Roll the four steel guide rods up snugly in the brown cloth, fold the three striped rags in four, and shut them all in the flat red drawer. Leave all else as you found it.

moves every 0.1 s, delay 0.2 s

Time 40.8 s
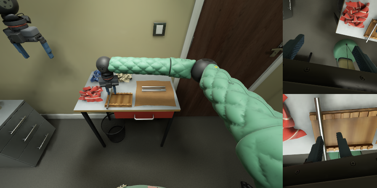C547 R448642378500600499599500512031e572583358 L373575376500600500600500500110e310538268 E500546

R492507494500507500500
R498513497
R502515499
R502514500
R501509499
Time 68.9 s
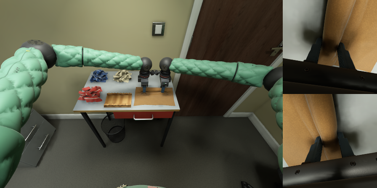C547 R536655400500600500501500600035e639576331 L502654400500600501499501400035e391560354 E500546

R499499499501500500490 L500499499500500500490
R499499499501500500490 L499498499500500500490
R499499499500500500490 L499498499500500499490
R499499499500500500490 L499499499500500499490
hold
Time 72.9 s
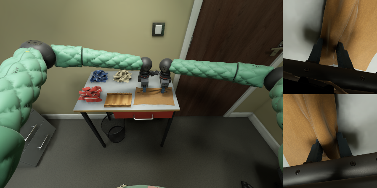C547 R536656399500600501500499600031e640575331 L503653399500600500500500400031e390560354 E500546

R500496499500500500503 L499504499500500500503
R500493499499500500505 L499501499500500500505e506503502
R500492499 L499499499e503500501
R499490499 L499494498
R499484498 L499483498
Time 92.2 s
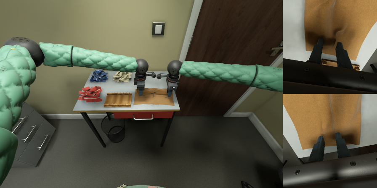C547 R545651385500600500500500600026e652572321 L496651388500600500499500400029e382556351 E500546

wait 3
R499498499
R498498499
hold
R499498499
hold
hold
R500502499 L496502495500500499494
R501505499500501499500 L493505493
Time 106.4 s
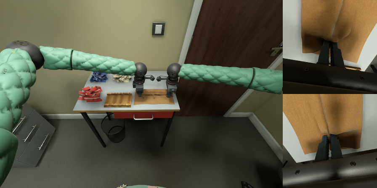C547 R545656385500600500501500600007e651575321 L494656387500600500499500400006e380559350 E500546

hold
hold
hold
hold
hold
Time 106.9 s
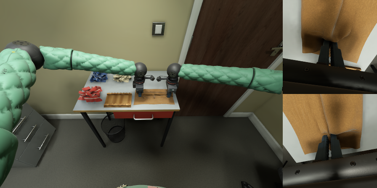C547 R545656385500600500501500600007e651575321 L494656387500600500499500400006e380559350 E500546

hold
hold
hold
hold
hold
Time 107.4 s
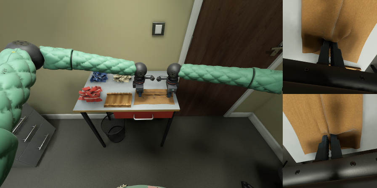C547 R545656385500600500501500600007e651575321 L494656387500600500499500400006e380559350 E500546

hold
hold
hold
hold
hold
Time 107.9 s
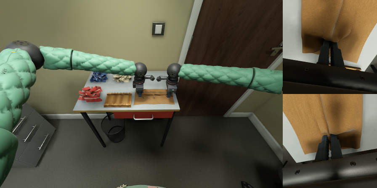C547 R545656385500600500501500600007e651575321 L494656387500600500499500400006e380559350 E500546

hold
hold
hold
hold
R499500499500500500511
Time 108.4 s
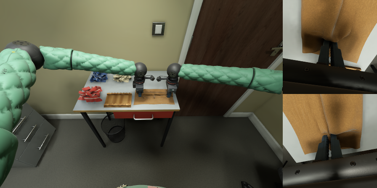C547 R545656385500600500501500600007e651575321 L494656387500600500499500400006e380559350 E500546

hold
hold
L499499499
R499499499500500500512
hold
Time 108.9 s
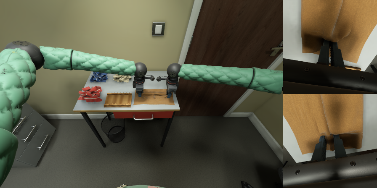C547 R545656385500600500501500600018e651575321 L494656387500600500499500400006e380559350 E500546

hold
hold
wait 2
R498494498501507500500
R497488498501514500500
R496484498500517500500
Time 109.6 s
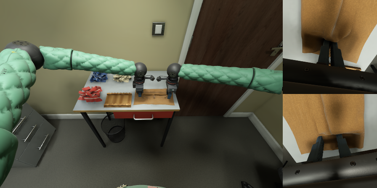C547 R545655385500600500505500600030e651575321 L494656387500600500499500400006e380559350 E500546

R496485498500517500500
R496491498500516500500
R497496499500516500500
R497498499500516500500e494502505
R497498499500516500500
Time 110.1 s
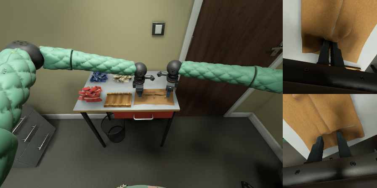C547 R544650385500600500535500594030e651575321 L494656387500600500499500400006e380559350 E500546

R497498499500515500500
R497499499500516499500
R497499499500516499500
R497499499500516500500
R497499499500515500500
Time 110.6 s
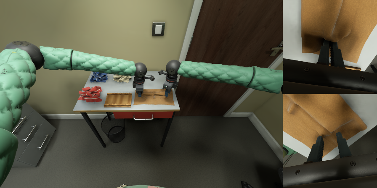C547 R542650385500600500561500579030e650576322 L494656387500600500499500400006e380559350 E500546

R497498499500515500500
R497498499501516500500
R497498499501516500500e495503504
R497498499500515500500
R497498499500515500500
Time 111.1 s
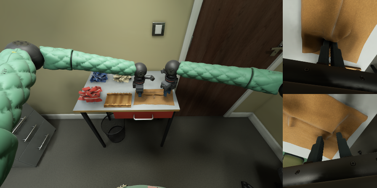C547 R541650384500600500582500558030e650577322 L494656387500600500499500400006e380559350 E500546

R497499499500516500500
R497499499500516500500
R497499499500516500500
R497498499500516500500
R497498499500516500500e495503504
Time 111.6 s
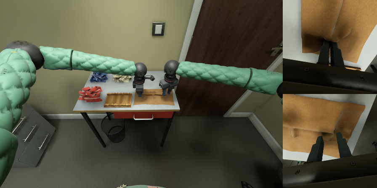C547 R540650384500600500595500531030e649579322 L494656387500600500499500400006e380559350 E500546

R497498499500515500500
R497498499500515500500
R497499499500515500500
R498499499501509500500
hold
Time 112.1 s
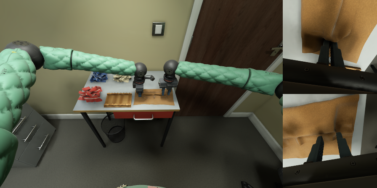C547 R539650384500600500600500503030e648580322 L494656387500600500499500400006e380559350 E500546

hold
hold
hold
hold
hold
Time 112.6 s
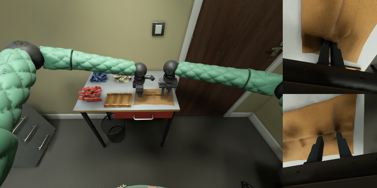C547 R539650384500600501600500500030e648580322 L494656387500600500499500400006e380559350 E500546

hold
R500502499500501500500
R500505499
R500507499499500499500
R500507498
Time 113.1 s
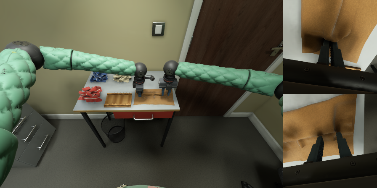C547 R539652384500600501600500499030e648581322 L494656387500600500499500400006e380559350 E500546

R500507498
R501506499
hold
hold
hold
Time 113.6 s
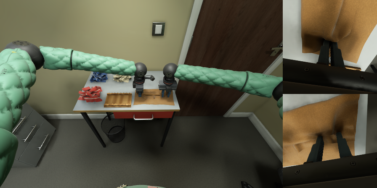C547 R540656384501600500600499500030e648583322 L494656387500600500499500400006e380559350 E500546

R499499499
hold
hold
hold
R499499499
R499500499
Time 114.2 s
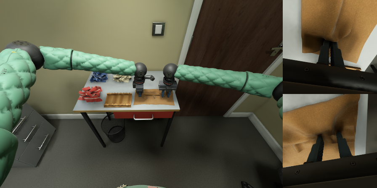C547 R540656384501600500600499500030e648583322 L494656387500600500499500400006e380559350 E500546

hold
hold
R500500499500501500493
R500499499
R500499499500500500500
hold
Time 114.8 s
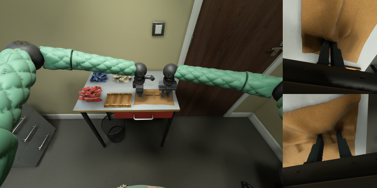C547 R540656384500600500600500499023e648583322 L494656387500600500499500400006e380559350 E500546

R499499499500500500494
hold
R499499499500500500494
hold
R500499499500500499494
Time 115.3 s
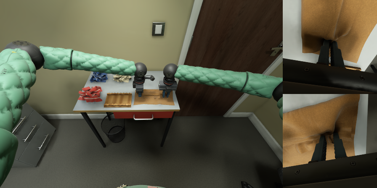C547 R540656384500600500600500499012e648583322 L494656387500600500499500400006e380559350 E500546

R500499499500500499494
hold
hold
hold
hold
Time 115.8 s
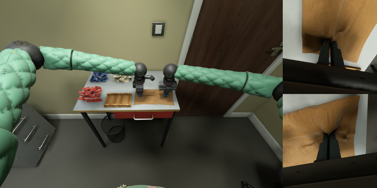C547 R540656384500600499600500499003e648583322 L494656387500600500499500400006e380559350 E500546

R499499499
hold
hold
hold
hold
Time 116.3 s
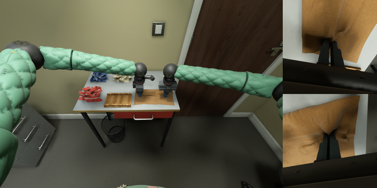C547 R540656384500600499600500499003e648583322 L494656387500600500499500400006e380559350 E500546

hold
hold
hold
hold
hold
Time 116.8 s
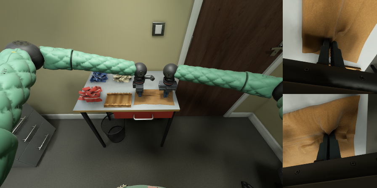C547 R540656384500600499600500499003e648583322 L494656387500600500499500400006e380559350 E500546

hold
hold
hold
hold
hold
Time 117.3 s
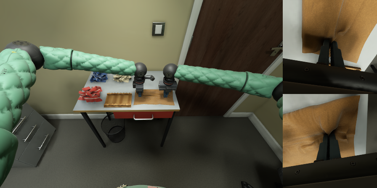C547 R540656384500600499600500499003e648583322 L494656387500600500499500400006e380559350 E500546

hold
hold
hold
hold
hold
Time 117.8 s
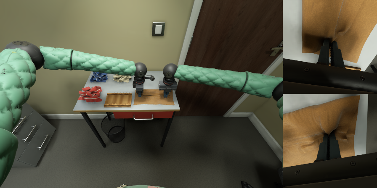C547 R540656384500600499600500499003e648583322 L494656387500600500499500400006e380559350 E500546

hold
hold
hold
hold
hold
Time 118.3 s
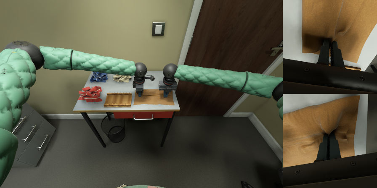C547 R540656384500600499600500499003e648583322 L494656387500600500499500400006e380559350 E500546

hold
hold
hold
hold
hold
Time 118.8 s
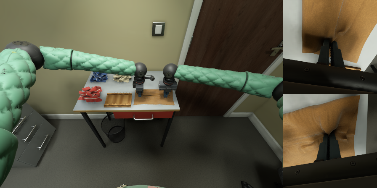C547 R540656384500600499600500499003e648583322 L494656387500600500499500400006e380559350 E500546

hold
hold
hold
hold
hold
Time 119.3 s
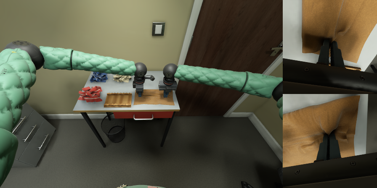C547 R540656384500600499600500499003e648583322 L494656387500600500499500400006e380559350 E500546

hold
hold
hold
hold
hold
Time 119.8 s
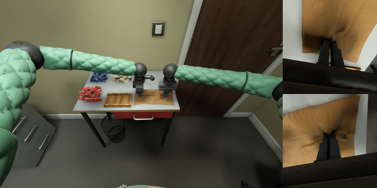C547 R540656384500600499600500499003e648583322 L494656387500600500499500400006e380559350 E500546

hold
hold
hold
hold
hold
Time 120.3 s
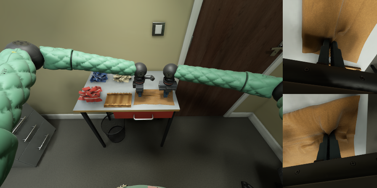C547 R540656384500600499600500499003e648583322 L494656387500600500499500400006e380559350 E500546

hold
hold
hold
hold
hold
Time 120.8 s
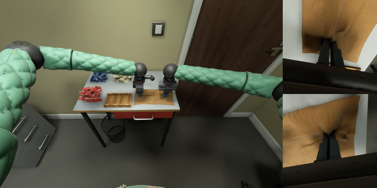C547 R540656384500600499600500499003e648583322 L494656387500600500499500400006e380559350 E500546

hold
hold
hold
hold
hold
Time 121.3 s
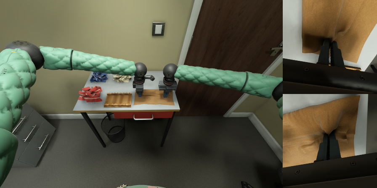C547 R540656384500600499600500499003e648583322 L494656387500600500499500400006e380559350 E500546

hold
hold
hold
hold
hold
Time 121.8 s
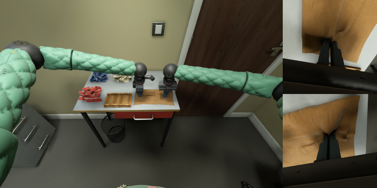C547 R540656384500600499600500499003e648583322 L494656387500600500499500400006e380559350 E500546

R499494501 L499494499
R499489503 L500488499
R499485504501500501500 L500485499501499500500
R499484504500500501500 L500485500500499500500
R499483507497500500500 L500483505497500500500
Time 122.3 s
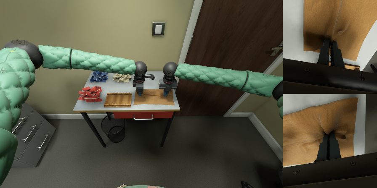C547 R540653385500600500600500499003e648582322 L495652387500600500500500400006e380557350 E500546

R498481512495499500500e491499509 L500481511494500499500e507496503
R498479514493500500500e485493515 L499480514493500499500
R499480515493500500500 L499480515493500500500
R499484517493500499500 L499484517493500500500
R500489519493500500500 L499488519494500500500
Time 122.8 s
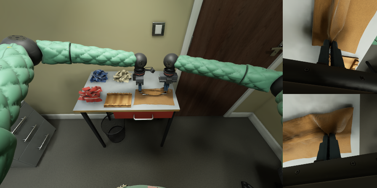C547 R540643392499600491600501500003e644578326 L495643392500600490500490400006e382554350 E500546

R499491520493500500500 L499492519494500500500
R499492520493500500500 L499493520493500500500
R498498520494500500500 L499499520493500500500
R499505520494500499500 L499505520494500500500e524512509
R499509520493500499500 L499509520494500500500
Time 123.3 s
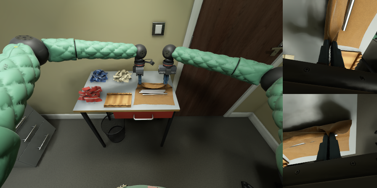C547 R540640403499597477600501500003e636577333 L495639404501597478500478403006e388556353 E500546

R499509519494500500500 L499508520494500500500
R499510516496500500500 L499511516495500500500
R500512513497500500500e480505511 L499514512497500500500
R499514511498500500500e479507511 L499515510498500500500
R499513510499500500500 L499513510499500500500
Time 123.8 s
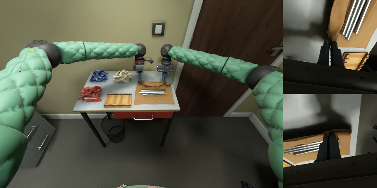C547 R540646412499594467600501500003e627579338 L495646413500595468500468405006e396562355 E500546

R499508505 L499508506
R499501502500500499500
R500498500
hold
hold
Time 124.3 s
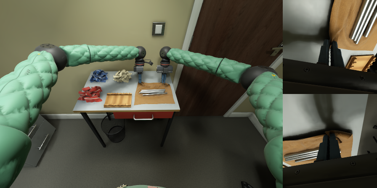C547 R540651415500594465600500500003e624581340 L495650416500594466500466406006e399565356 E500546

L500499499
hold
R499500501 L499501501
R499502504 L497503504499500500500
R499503505 L497504505
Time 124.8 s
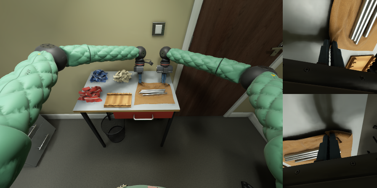C547 R540651416500594466600500500003e623581340 L495651416500594467500467406006e400565356 E500546

R499502505501500500532 L497503504499501500516
R499501503 L498501502
hold
hold
R499497498501500500508 L499497499501500500504
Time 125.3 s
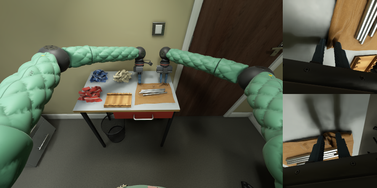C547 R540653418500594466600500500035e622582340 L494653418500594465499465406022e401567356 E500546

R499488500504500500500 L499489500505500500500
R499478503509500500507 L499479502509500500504e497487500
R499472503512500500500 L499473503512500500500e495483500
R500474502511500500500 L499474502511500500500e495486499
R499482502507500500500 L499482502507500499500e501493501
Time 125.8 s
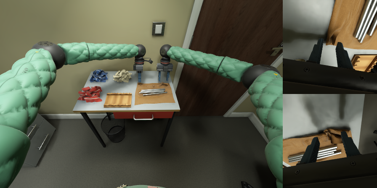C547 R540645419500597477600500500050e626578339 L494646419500597476500476403030e397560355 E500546

Le504502501
L499499500
L500500499500500500500
R500497498500499500500 L500497498501500500496
R502497493502494500500 L498499491502499500500
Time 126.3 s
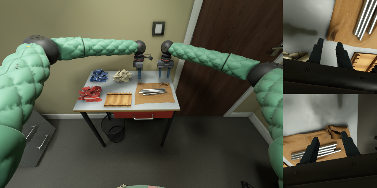C547 R540641420500599483600500500050e628576338 L494641420500598482499482402030e395556355 E500546

R503498489503487501497e502498499 L496500484503499500492
R504498488503484501500e504500497 L495501481503499500500
R504498488503483501500e504501497 L495502481503499500496
R504500487503484501500 L495503481503498500500
R504499488503484502500 L495503482503498500495
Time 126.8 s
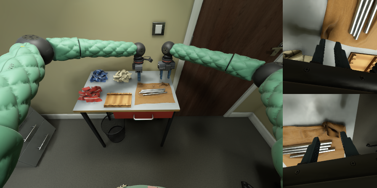C547 R542641416502599488598501522047e633575336 L492643414500599487501487401018e389555353 E500546

R504499488503483502500 L495502481503499501500
R504498488503483501496 L496501481504499501497
R504498487503483501500 L496501481504499500500
R504498487503484501495 L495501481503498500500e493501497
R503498487503484501500 L495502481503498500500e495500498
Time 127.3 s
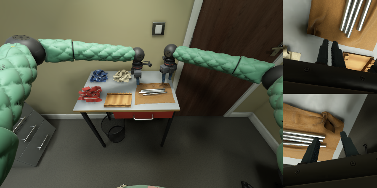C547 R544641410502600494586502551043e640575331 L490644404500600494504494400009e382554350 E500546

R503498488503484501500 L495502481503499500491
R504498488503484501500 L495502481503499500500
R503498488502483501497 L496501482503499500500
R502499491501484501500e503498498 L497503488502499500500
R500499494501484501500e499499501 L499505495
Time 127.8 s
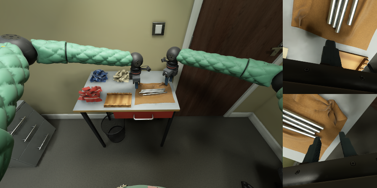C547 R547641404501600500567500575039e646574326 L488646395500600500506500400000e377553348 E500546

R499498495500485500500 L499506499
R499499495500485500496 L499506499
R499499495500484500500 L499506499
R499498495500484500500 L500505499
R500498495500485500500 L500505499
